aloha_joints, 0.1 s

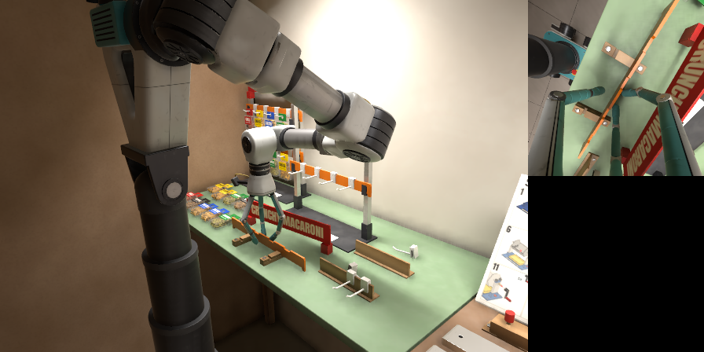R joints 55 15 -93 95 -126 81 -94, 330 80 34, 0 0 -100, 100 -4 0, 34, tips 0 -31 199, 17 10 200, -17 10 199. Torso joints 528. Base. Camera -286 -738 572, 58 75 -32, 78 -63 -6
[0.955, 0.261, -1.631, 1.661, -2.195, 1.422, -1.636, 0.20, 0.000, -0.031, 0.199, 0.017, 0.010, 0.200, -0.017, 0.010, 0.199, 0.528, 0.000, 0.000, 0.000]

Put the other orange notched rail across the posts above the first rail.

[0.955, 0.262, -1.631, 1.661, -2.194, 1.422, -1.636, 0.13, 0.000, -0.026, 0.201, 0.011, 0.006, 0.200, -0.011, 0.006, 0.200, 0.528, 0.000, 0.000, 0.000]
